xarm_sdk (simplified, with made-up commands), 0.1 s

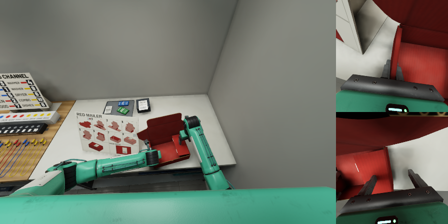R 509 -142 104, 0 -1 -100, 27 -96 1, 92. L 449 101 23, 41 11 -91, 23 -97 -2, 10. Base. Head -2 49. Camera 129 0 851, 65 -2 -76, -3 -100 0
right.set_servo_cartesian([508.5, -141.7, 104.0, 179.7, 0.1, 15.5])
right.set_gripper_position(715)
left.set_servo_cartesian([448.6, 101.1, 22.6, -178.9, -25.1, 12.7])
left.set_gripper_position(77)
base.move(0.0, 0.0, 0.0)
head.move(-1.6, 49.3)

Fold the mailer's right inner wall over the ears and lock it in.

right.set_servo_cartesian([506.7, -129.9, 86.4, 179.6, 0.2, 15.5])
right.set_gripper_position(682)
left.set_servo_cartesian([448.2, 100.5, 9.1, -178.2, -27.0, 12.0])
left.set_gripper_position(66)
base.move(0.0, -0.1, 0.0)
head.move(-1.4, 49.3)
